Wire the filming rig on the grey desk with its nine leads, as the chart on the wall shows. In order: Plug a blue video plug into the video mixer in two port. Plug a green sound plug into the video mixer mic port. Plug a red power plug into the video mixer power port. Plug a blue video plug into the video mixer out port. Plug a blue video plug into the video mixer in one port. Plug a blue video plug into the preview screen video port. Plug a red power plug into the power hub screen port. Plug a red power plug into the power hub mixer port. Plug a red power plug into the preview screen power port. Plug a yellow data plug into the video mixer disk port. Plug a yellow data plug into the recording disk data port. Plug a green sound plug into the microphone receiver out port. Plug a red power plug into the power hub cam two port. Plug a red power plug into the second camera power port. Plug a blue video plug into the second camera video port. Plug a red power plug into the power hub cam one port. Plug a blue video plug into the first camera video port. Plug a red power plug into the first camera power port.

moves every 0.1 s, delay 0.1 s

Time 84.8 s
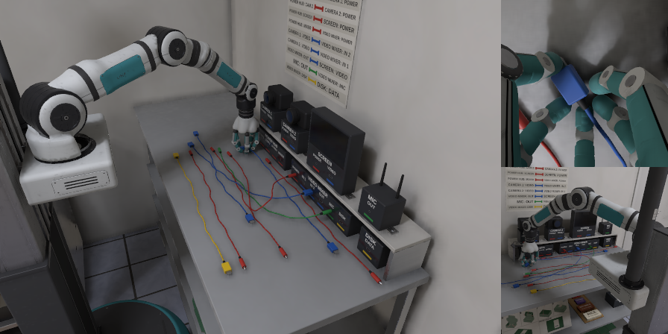C532 R496688581499600501567501425033t500456647i520494647m509512648r491512648l480493647e441569517

Rm495493497
Rm497497498
Rm499500499
hold
R500499498501500500500m499501500
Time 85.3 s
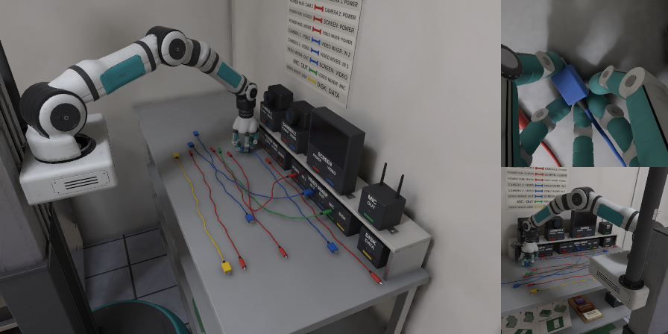C532 R496689581499600501567501425026t500456647i520494647m506506647r493507648l480493647e441569517

R500499497508500502500
R500499496515499505500
R500498495517500506500r503499499
R501498496517500506500
R501498497518500506500r503499499
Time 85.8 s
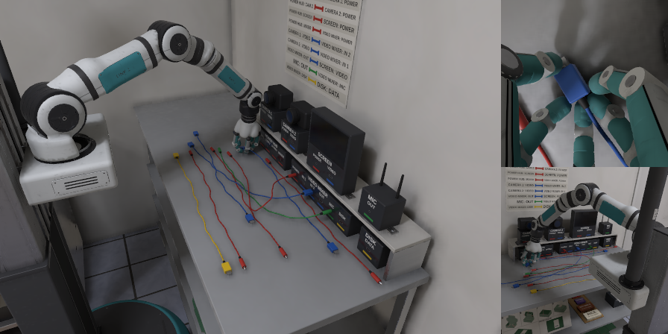C532 R496688581491597521566522428025t500456647i520494647m506507647r495507647l480493647e444564512

R501498496518500507500r501500499
R501499495517500507500
R501499496517500506500
R500499496518500506500
R500499496517500506500
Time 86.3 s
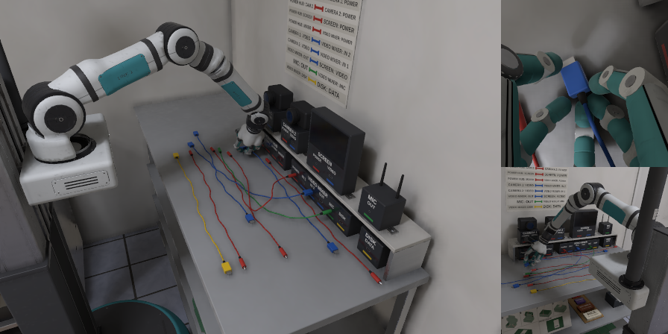C532 R497688580479584550561551440025t500456647i520494647m506507647r495507646l480493647e450564505

R501499498511500504500
R500499499504500501500
hold
hold
hold
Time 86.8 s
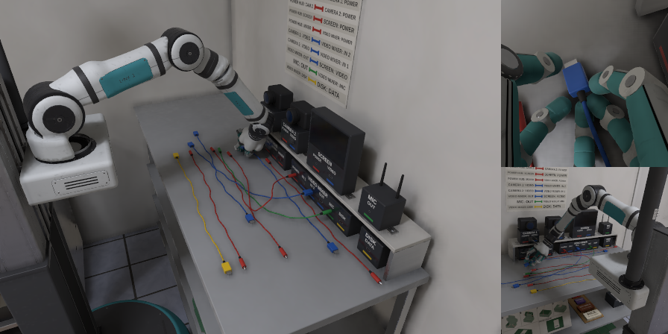C532 R497688580475576561558562447025t500456647i520494647m506507647r495507646l480493647e454567501

Ri492503500l508503500
hold
Ri491503499l508503499
Ri489503497l510503497
Ri489503496l511503496
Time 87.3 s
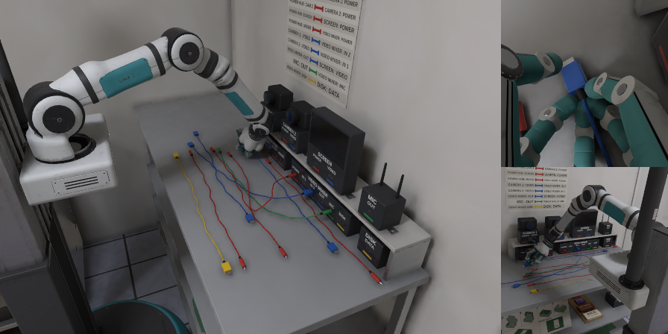C532 R497688580475576561558562447026t500456647i513496648m506507647r495507647l487496647e454567501

Ri491503496r501499500
Ri486504492l514504493
hold
hold
R500498499
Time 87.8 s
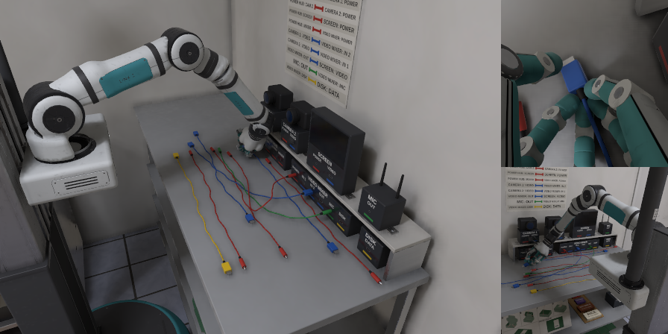C532 R497688580475576561558562447027t500456647i512497648m507508648r494508648l488497648e454567501

R500496499
R500492498501502500500
R499488496501503500500
R500482494501506501500
R499478492501509501500
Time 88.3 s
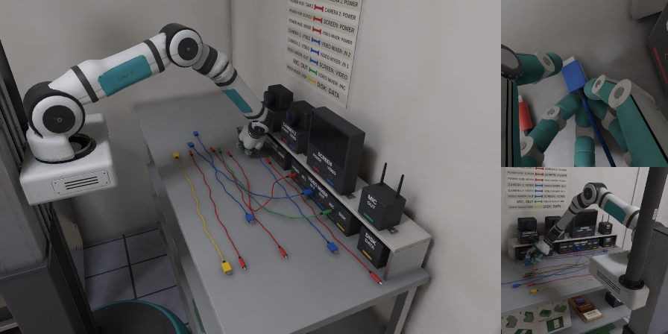C532 R497684579477575562556562446028t500456647i512497648m507509648r494508648l488497648e453564501

R486480487501508500500
R471485483500506500500
R465488481500505500500
R465488481500505500500
R465488481500505500500
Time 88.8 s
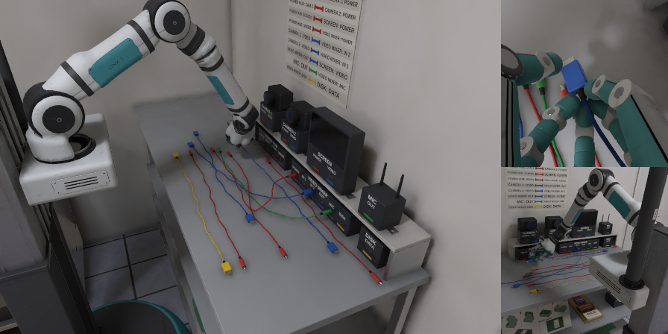C532 R486675571486574565548563439028t500456647i512497648m507509648r494508648l488497648e447547497

R467489482500504500500
R479493489
R493497496500501501500
hold
hold
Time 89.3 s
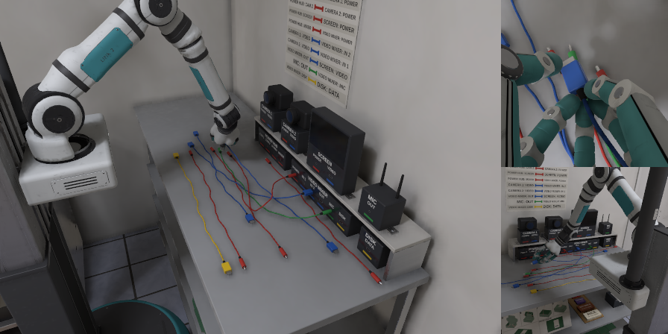C532 R476672565490574566544563436028t500456647i512497648m507509648r494509648l488497648e441537494

hold
hold
B500498500
B500490500
B500477500
B500463500
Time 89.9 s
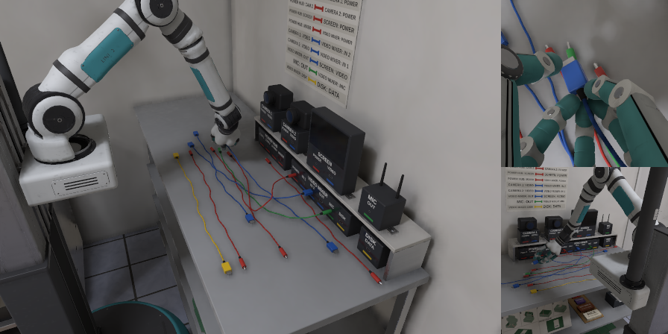C532 R476672563489575566544563436028t500456647i512497648m507509648r494508648l488497648e442537492

B500452501
B500445501
B500441500
B499442500
B499447501
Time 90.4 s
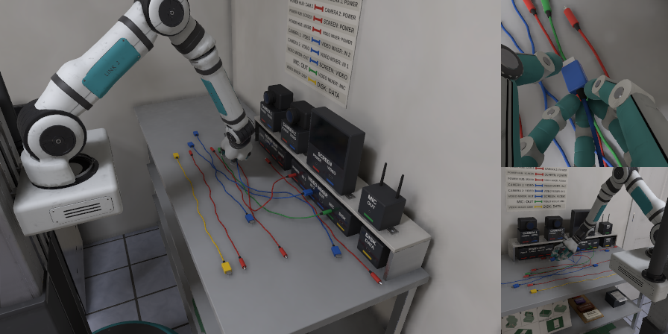C532 R488672536489574566544563436028t500456647i512497648m507509648r494508648l488497648e452537468

B500455501
B500466500
B500479500
hold
hold
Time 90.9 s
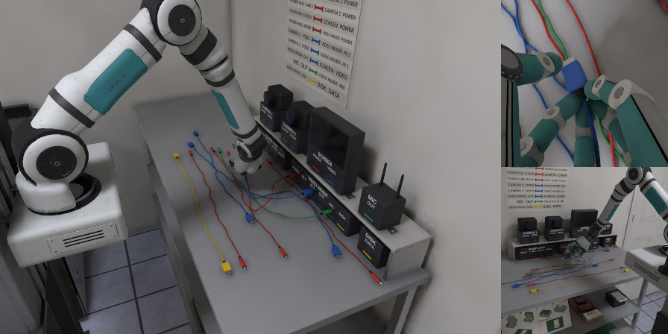C532 R495672518489574566544563437028t500456647i512497648m507509648r494508648l488497648e460537448

B500500500
hold
hold
hold
hold
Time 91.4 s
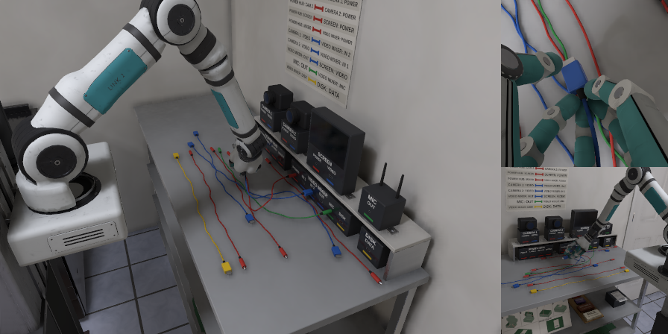C532 R495672519489574566544563436028t500456647i512497648m507509648r494508648l488497648e460537448

hold
B497494500
B490482500
B483470500
B478462500
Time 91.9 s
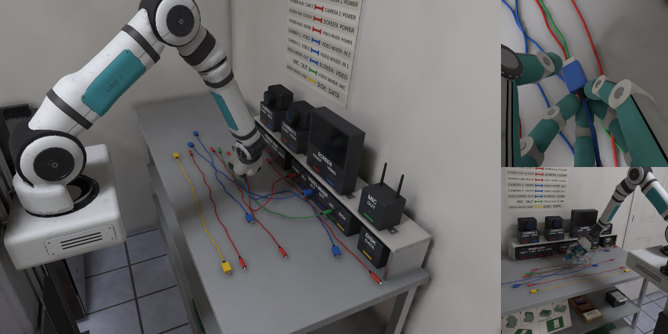C532 R494672514489575566545563436028t500456647i512497648m507509648r494508648l488497648e460537444

B477460500
B480465500
B486475500
B493489500
hold
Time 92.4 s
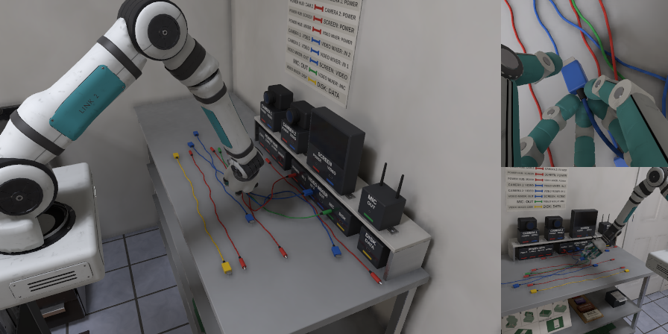C532 R492672492489574566545563437028t500456647i512497648m507509648r494508648l488497648e458537422

hold
hold
hold
hold
hold
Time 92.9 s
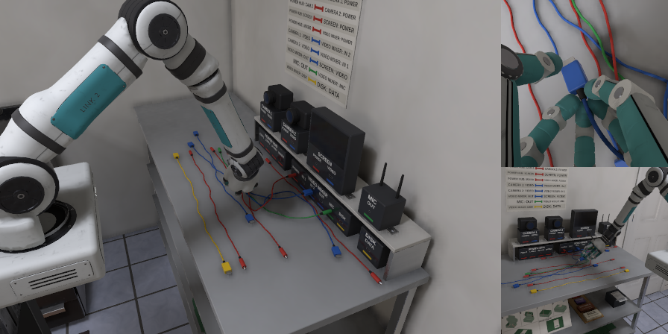C532 R492672493489574566545563436028t500456647i512497648m507509648r494508648l488497648e457537422

hold
R501497497495506501500
R502494495490511502500
R502493494489513501500
R503495493489515500500
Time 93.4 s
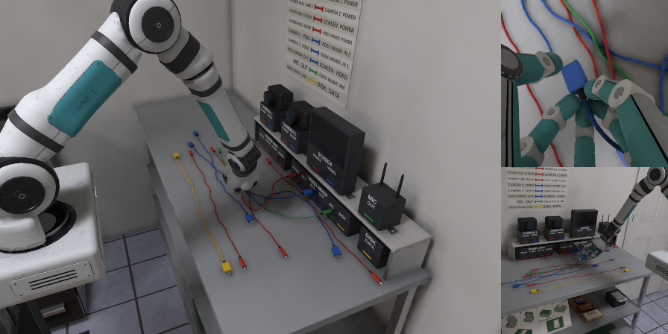C532 R493671492495580560536557426028t500456647i512497648m507509648r494508648l488497648e455534422

R504496493490516500500
R505497493491516499500
R506497492492516498500
R506498491493516497500
R507498491495517496500
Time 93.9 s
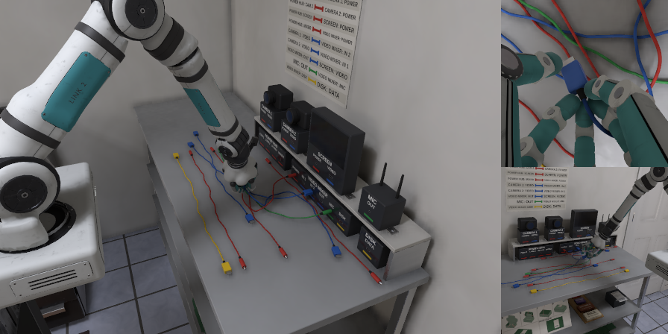C532 R496670488512589544512542410028t500456647i512497648m507509648r494509648l488497648e448529423

R508499490496517496500
R508500490497517495500
R509501490498517495500
R508501491499515495500
R507501492500513495500
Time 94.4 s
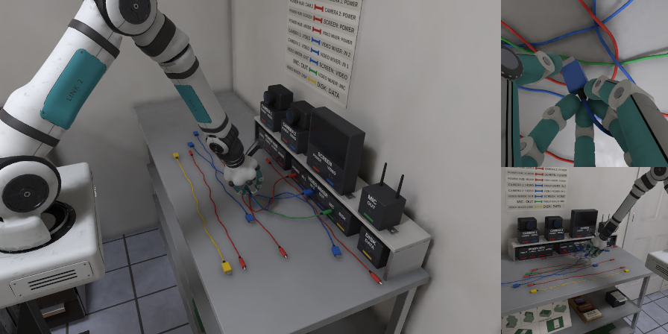C532 R502670483532589532486537408028t500456647i512497648m507509648r494509648l488497648e444528424

R507502492502512495500
R509503491503514494500
R511503491504516493500
R512503491505516493500
R513503491506516493500
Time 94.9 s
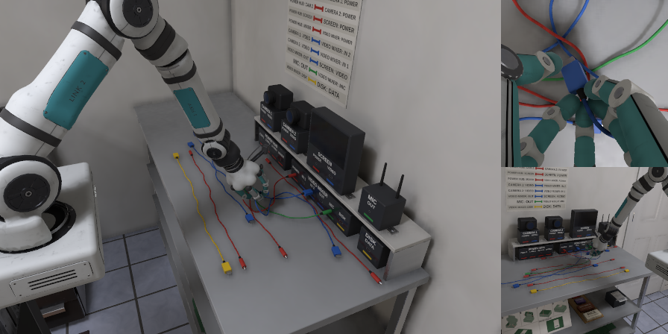C532 R508671480549584525466544417028t500456647i512497648m507509648r494509648l488497648e444529427

R514504492507515492500
R515504493508514492500
R515505493510514492500
R515505493511513492500
R515506494511512493500
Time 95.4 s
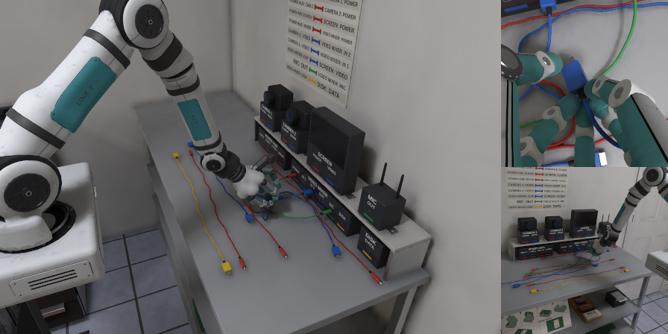C532 R517674476566572522453562437028t500456647i512497648m507509648r494509648l488497648e447535431

R517507496512511493500
R520509497513510493500
R524512499513510493500
R533516503509508494500
R537518507505504495500
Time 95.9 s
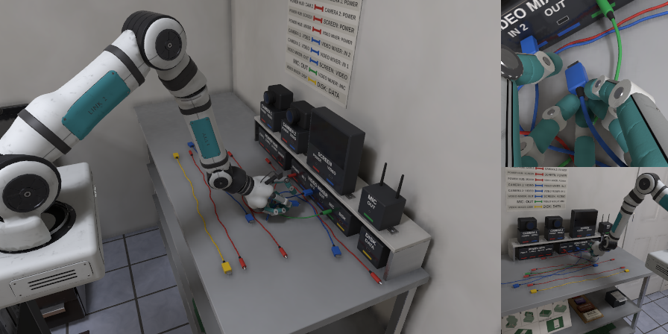C532 R530680476578559523451579463028t500456647i512497648m507509648r494509648l488497648e454546435

R529511507
R517502505
R507498502
hold
hold
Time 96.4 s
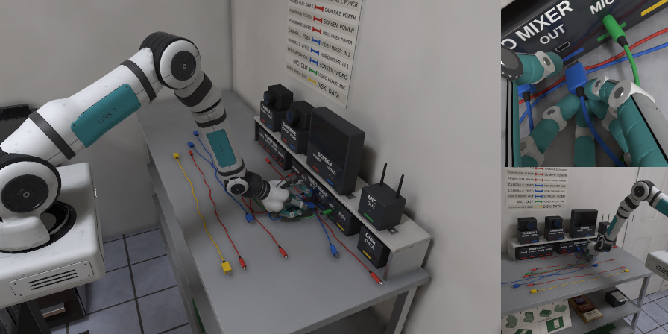C532 R541684480580556522453582467028t500456647i512497648m507509648r494509648l488497648e460556436

hold
hold
hold
hold
hold
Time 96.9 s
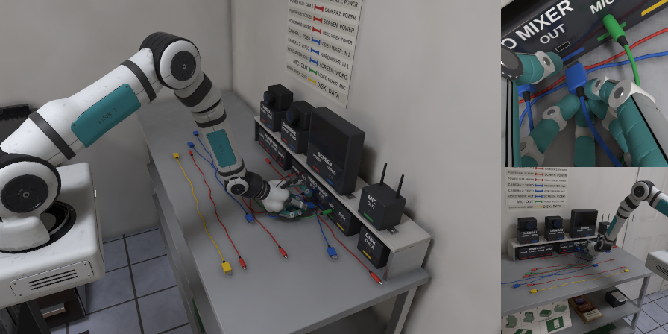C532 R541684480580556523453582467028t500456647i512497648m507509648r494509648l488497648e460556436

hold
hold
R502500499504499494500
R504501499508498488500
R505503499509497486500
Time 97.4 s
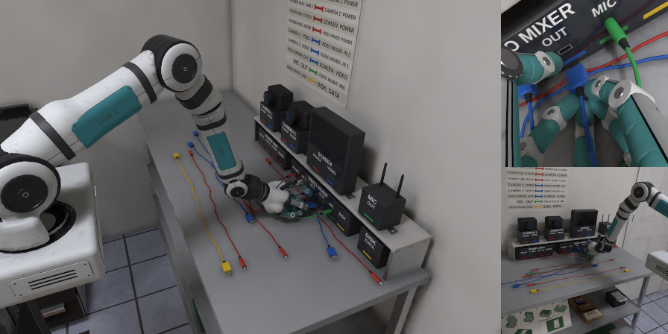C532 R542684480583550525458585470028t500456647i512497648m507509648r494509648l488497648e460558436

R505502500508497486500
R502501499505498491500
hold
hold
hold
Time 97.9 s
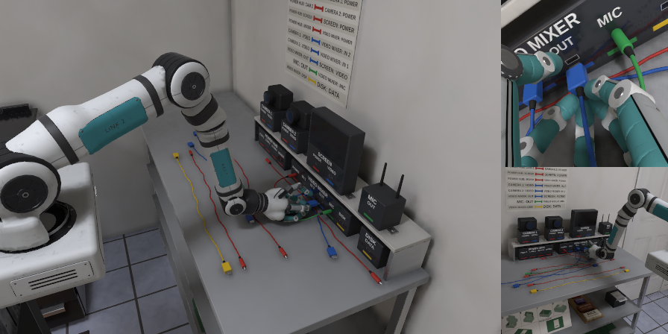C532 R544684480588534533472593478028t500456647i512497648m507509648r494509648l488497648e464567437

R500501499503499496500
R501502500504499493500
R503501500503500495500
R504501500r502498498
R505501501r503497497
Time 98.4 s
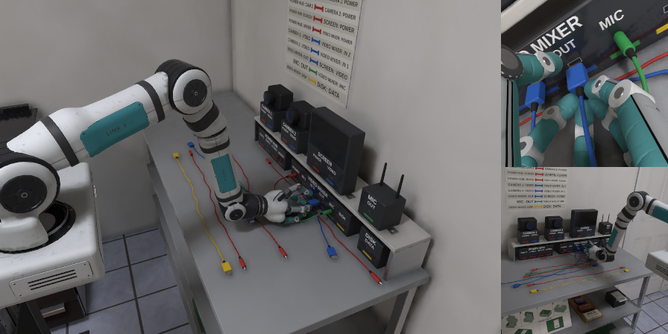C532 R545685481590527535478596482027t500456647i512497648m507509648r494507648l488496648e465571438

R505501501r504497496
R505500501r504497496l513505493
R505500501r505497496
R507500501i486502492r504498497
R508500501
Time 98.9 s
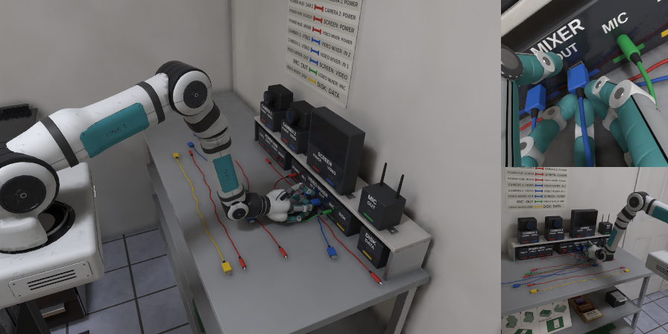C532 R546685482590527535478596481025t500456647i512498648m507510649r497505645l488497649e465571438

R509499502
R510499503r498502503
R512498503r497503504
R512498503
R507498501r495502503l510501495
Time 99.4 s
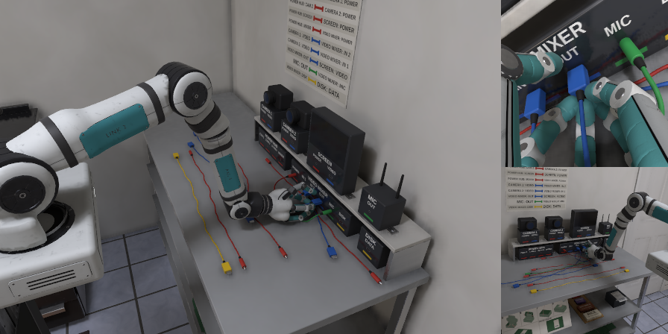C532 R548685482590528535478596481028t500456647i511499647m508512649r496507647l487499648e465572437

R502499499r498500501
R499500498r499499499
R497500497
R497500497r500499498
Rr500499498
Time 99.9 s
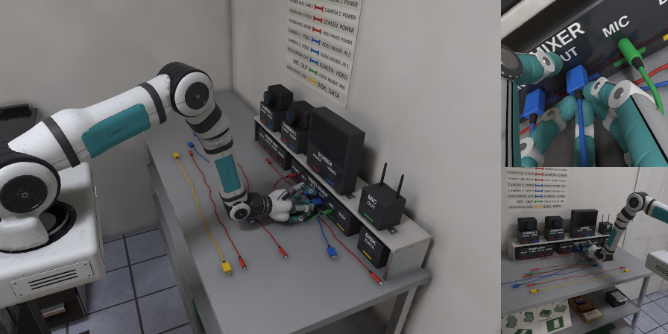C532 R548685482590527535479596482027t500456647i510497647m507510649r495507647l486498649e465572437

Ri489503494
hold
R498501499t500513500i505498498m505507498r491513501l497496497
Rt500518500i519493498m511514496r486520500l486492495
Ri522492498m512516496r484523501l485492495
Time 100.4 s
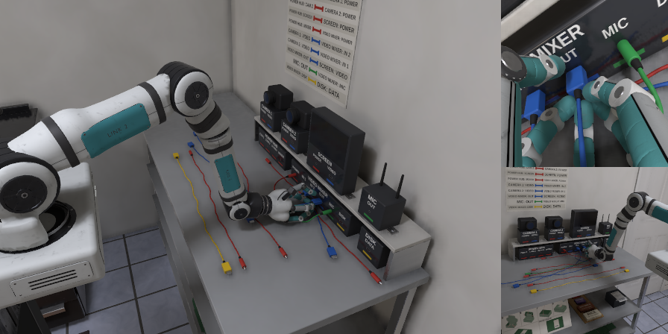C532 R548684482590526535479596482024t500463647i511497645m509512647r494507644l485496648e465572437

Ri513496501m510514497r485523502l491496500
Ri503499502m507511499r487523503l498500502
Ri498501502m505509501r489523504
Ri497501501m503507503r490522504
Ri498501500r491522504
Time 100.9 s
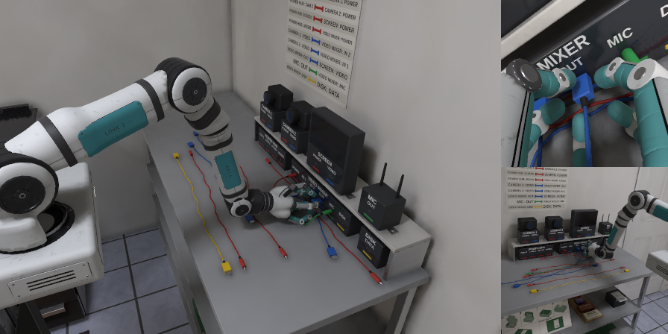C532 R548682482590528535477596482037t500474647i526491647m519524643r484517643l474492646e465569437

R494512498t500496500i503499500m503507503r489525503l497499500
R492510497t500492500i507498500m504509502r487529502l493498500
R488506496t500490500i509497500m506512501r486532500l491497500
R483499494t500489500i510497500m507513500r486534498l489497500
R479492493496498498500t500489500i511497500m508513499r486534496l489496500
